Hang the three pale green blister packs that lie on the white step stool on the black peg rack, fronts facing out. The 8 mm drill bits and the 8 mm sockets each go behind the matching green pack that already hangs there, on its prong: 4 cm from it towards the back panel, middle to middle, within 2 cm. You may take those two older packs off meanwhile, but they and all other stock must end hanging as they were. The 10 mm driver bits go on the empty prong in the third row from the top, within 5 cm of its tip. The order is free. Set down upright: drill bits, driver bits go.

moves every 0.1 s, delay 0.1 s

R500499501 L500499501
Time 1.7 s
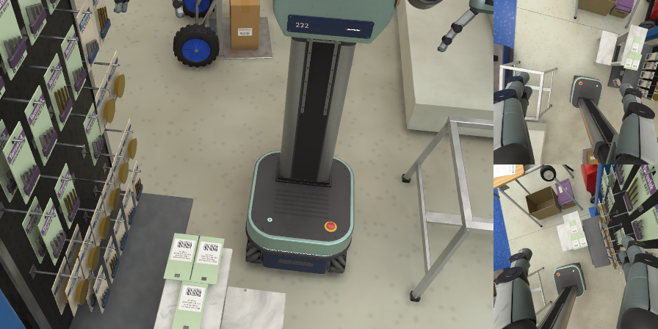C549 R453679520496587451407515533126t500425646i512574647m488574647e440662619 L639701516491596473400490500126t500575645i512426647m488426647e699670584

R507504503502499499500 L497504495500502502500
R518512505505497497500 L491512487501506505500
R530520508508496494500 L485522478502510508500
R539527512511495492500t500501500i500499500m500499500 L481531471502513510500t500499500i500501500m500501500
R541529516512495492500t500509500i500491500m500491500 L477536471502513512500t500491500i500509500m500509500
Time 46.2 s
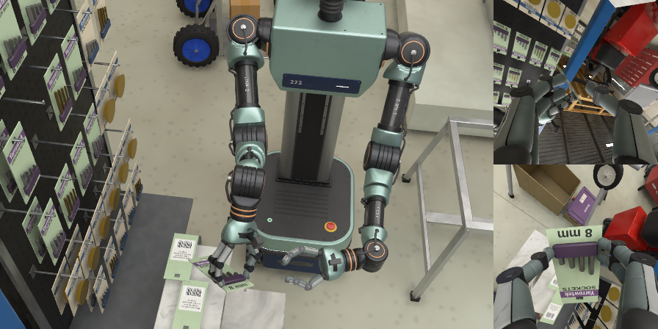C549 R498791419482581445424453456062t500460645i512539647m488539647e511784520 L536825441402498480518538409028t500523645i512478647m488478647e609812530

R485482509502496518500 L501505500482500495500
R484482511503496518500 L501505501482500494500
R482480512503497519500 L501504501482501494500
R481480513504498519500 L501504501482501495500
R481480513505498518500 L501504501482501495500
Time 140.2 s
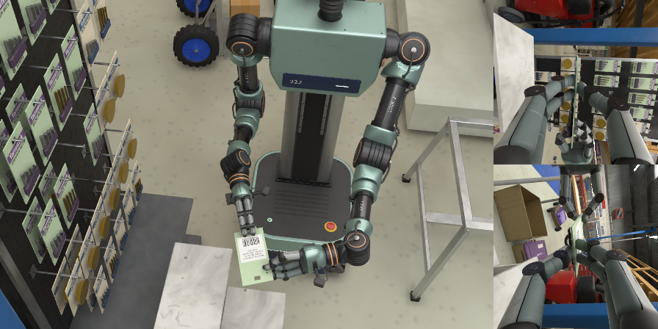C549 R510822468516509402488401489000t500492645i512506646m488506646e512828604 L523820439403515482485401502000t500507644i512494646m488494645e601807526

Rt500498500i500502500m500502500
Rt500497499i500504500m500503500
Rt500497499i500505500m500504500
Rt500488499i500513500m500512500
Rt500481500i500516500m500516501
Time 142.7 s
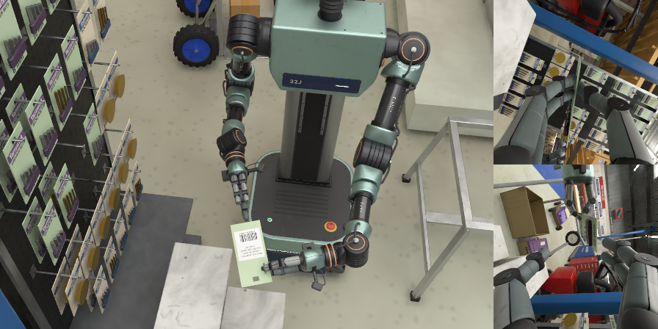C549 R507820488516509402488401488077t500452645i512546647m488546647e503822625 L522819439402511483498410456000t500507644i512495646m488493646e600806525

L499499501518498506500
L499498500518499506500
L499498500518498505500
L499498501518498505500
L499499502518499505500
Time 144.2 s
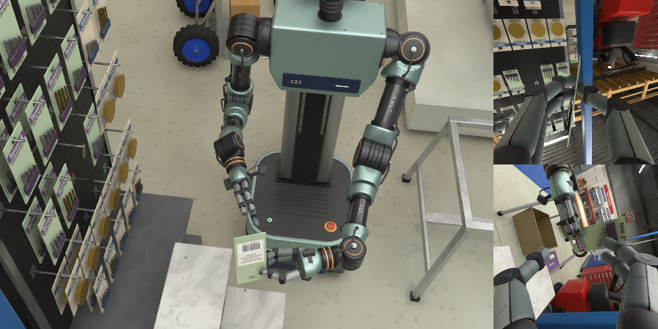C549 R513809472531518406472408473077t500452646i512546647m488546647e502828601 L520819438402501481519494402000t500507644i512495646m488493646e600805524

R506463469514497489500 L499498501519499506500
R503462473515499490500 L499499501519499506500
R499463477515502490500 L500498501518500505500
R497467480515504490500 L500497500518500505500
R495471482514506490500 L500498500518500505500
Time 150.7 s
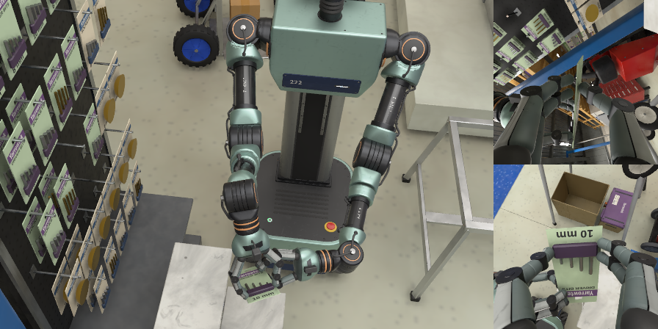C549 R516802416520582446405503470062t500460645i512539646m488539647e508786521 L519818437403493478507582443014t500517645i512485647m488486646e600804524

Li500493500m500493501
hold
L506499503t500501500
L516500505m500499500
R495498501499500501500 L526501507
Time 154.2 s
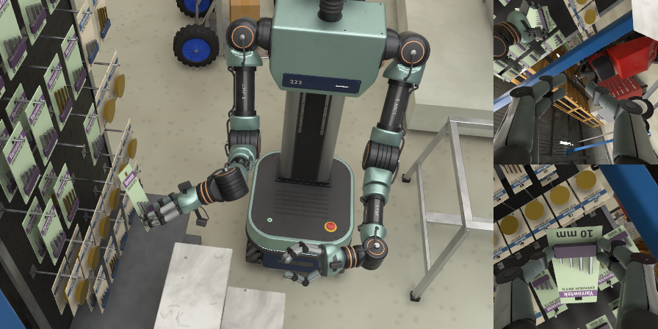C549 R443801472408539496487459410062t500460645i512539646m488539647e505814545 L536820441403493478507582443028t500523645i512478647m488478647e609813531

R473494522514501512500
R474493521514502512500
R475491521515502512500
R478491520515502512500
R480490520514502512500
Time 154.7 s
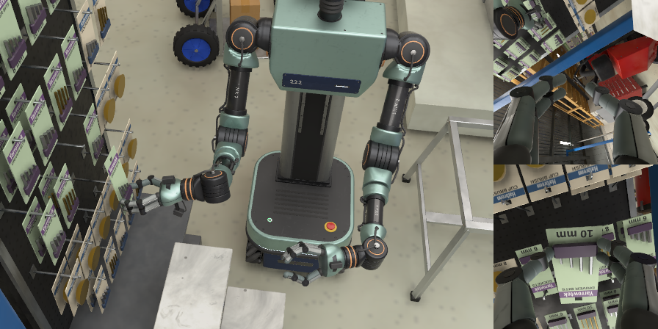C549 R428797484402517506491483402062t500460645i512539646m488539647e496818553 L536820441403493478507582443028t500523645i512478647m488478647e609813531

R479489519513502511500
R477489518513502510500
R477492513510502507500
R476496509505501504500
R482497504
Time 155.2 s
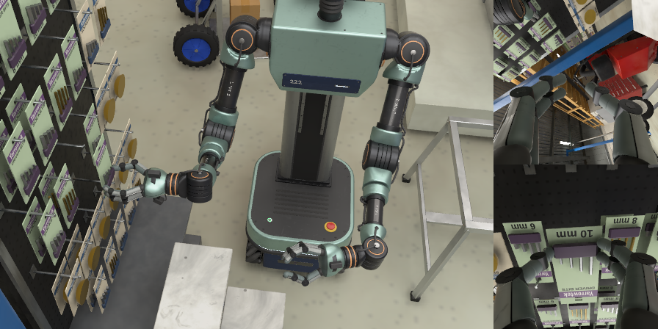C549 R416793491401501511489501401062t500460645i512539646m488539647e484819559 L536820441403493478507582443028t500523645i512478647m488478647e609813531

R492498502
hold
hold
hold
hold
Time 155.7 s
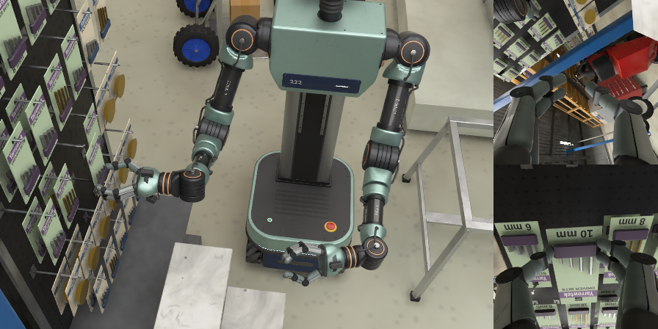C549 R414793492401501511489501401062t500460645i512539646m488539647e482819560 L536820441403493478507582443028t500523645i512478647m488478647e609813531

R498498501
R495498501499500500500
R492498502
R490499502
R489499503
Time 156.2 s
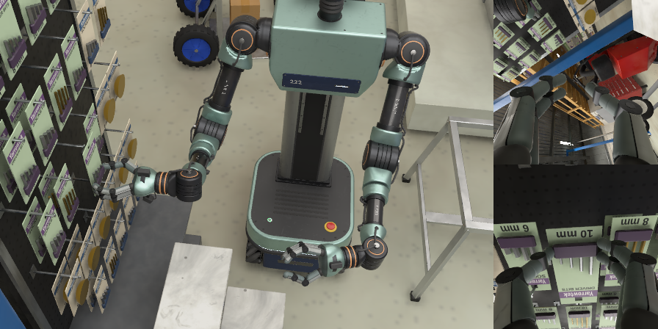C549 R411793492401501511489500401062t500460645i512539646m488539647e480818560 L536820441403493478507582443028t500523645i512478647m488478647e609813531

R489498503
R489498502
R490498502
R494498502
hold
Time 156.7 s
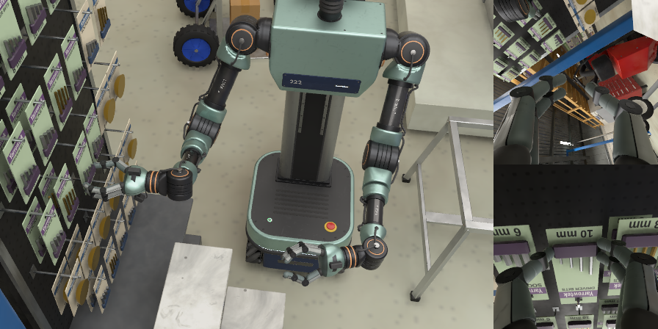C549 R405793493401501511489500401062t500460645i512539646m488539647e475816561 L536820441403493478507582443028t500523645i512478647m488478647e609813531

R501499501
hold
hold
hold
R500500501
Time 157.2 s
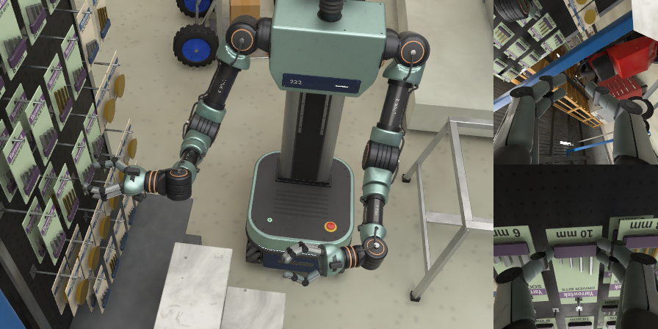C549 R405793493401501511489500401062t500460645i512539646m488539647e474816562 L536820441403493478507582443028t500523645i512478647m488478647e609813531

R498501501500501501500
R497501501
R497501501t500509499i500493499m500493499
Rt500503500i500498500m500498500
Rt500499500i500501500m500501500
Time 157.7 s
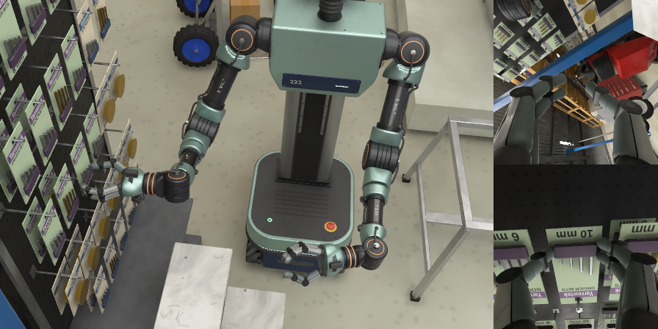C549 R403794493401500512488500401063t500459645i512539646m488539647e474816562 L536820441403493478507582443028t500523645i512478647m488478647e609813531

Rt500498500i500502500m500502500
Rt500497500i500503500m500503500
Rt500498500
Rt500496500i500504500m500504500
Rt500496500i500505500m500505500
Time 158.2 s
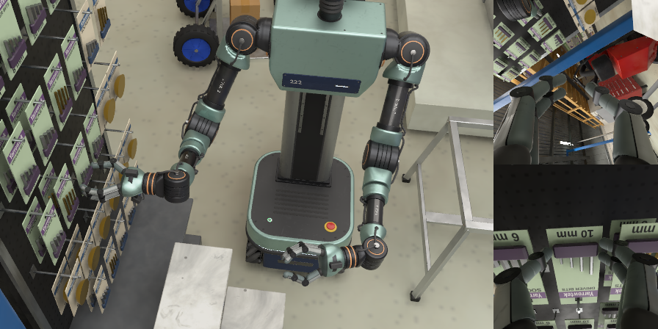C549 R403794493401500512488500401070t500456645i512542646m488542647e474816562 L536820441403493478507582443028t500523645i512478647m488478647e609813531

hold
hold
hold
hold
R512499500
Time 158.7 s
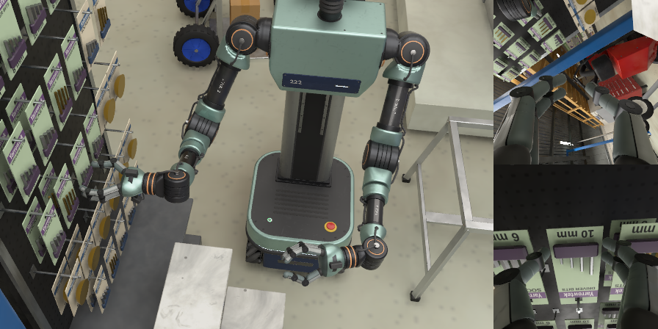C549 R403794493401500512488500401076t500453645i512546646m488546647e474816562 L536820441403493478507582443028t500523645i512478647m488478647e609813531

R524499498
R533499497
R538498496
R540498496
R538499497
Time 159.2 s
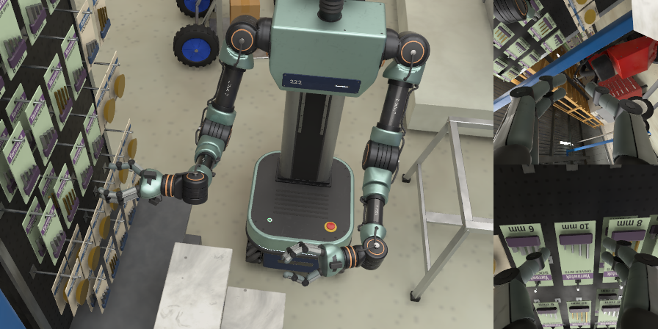C549 R420794491401500512488500401077t500453645i512546646m488546647e488820559 L536820441403493478507582443028t500523645i512478647m488478647e609813531

R531499498
R524499498
R513499499
R504499500
hold
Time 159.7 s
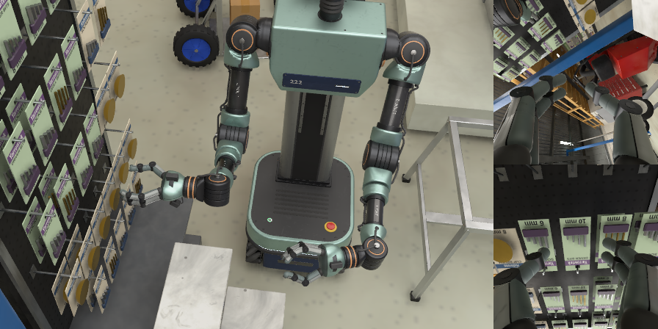C549 R430794490401500512488500401077t500453645i512546646m488546647e498821557 L536820441403493478507582443028t500523645i512478647m488478647e609813531

hold
hold
hold
hold
hold
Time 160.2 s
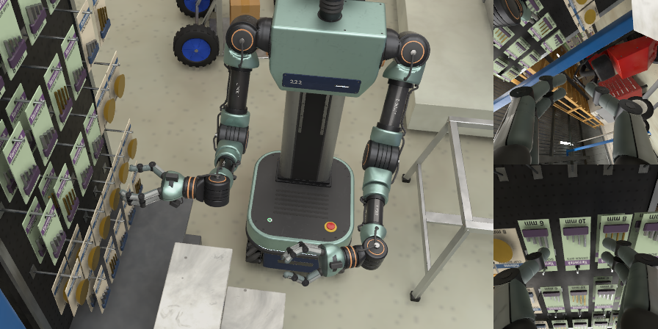C549 R430794490401500512488500401077t500453645i512546646m488546647e498821557 L536820441403493478507582443028t500523645i512478647m488478647e609813531

hold
hold
hold
R501499501
hold
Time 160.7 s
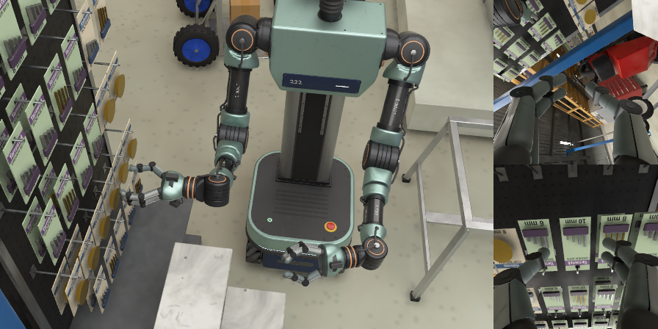C549 R430794490401500512488500401077t500453645i512546646m488546647e498821557 L536820441403493478507582443028t500523645i512478647m488478647e609813531

hold
hold
hold
hold
hold
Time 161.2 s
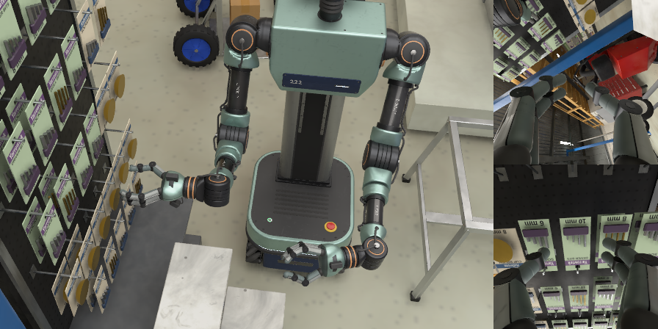C549 R430794490401500512488500401077t500453645i512546646m488546647e498821557 L536820441403493478507582443028t500523645i512478647m488478647e609813531

done
